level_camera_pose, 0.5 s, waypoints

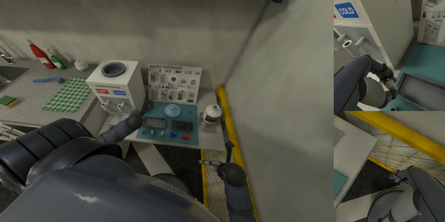R 222 643 122, -49 81 32, 85 53 -4, 96, tips 15 -12 123, 21 106 124, 4 106 125, -13 107 122, -28 104 102. L -156 616 384, 23 95 21, 66 0 -75, 11, tips 15 -34 124, 24 -60 126, 5 -60 125, -10 -40 59, -21 -40 53. Base. Head 28 54. Camera 763, 0 81 59, 100 0 0
R555661280451581532585553496096t500500500i500500500m500500500r500500500l500500500 L461654346523595521566500425011t500500500i500500500m500500500r500500500l500500500 B500500500 E500500

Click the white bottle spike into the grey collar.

R556661280 L468630364522595521569500428000t503473488i497514495m500514493r500498497l500499499
